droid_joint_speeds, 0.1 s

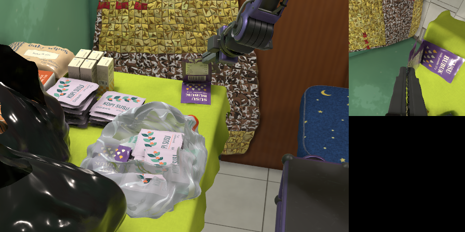R joints 8 41 8 122 -112 46 84, 530 -158 106, 45 -63 -64, -11 67 -73, 2. Torso joints 74. Camera 382 1040 724, 15 -82 -55, -98 -20 3

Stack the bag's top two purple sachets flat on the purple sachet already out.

[0.08, -0.06, 0.01, 0.17, -0.64, -0.12, 0.17, 0.95, 0.000]
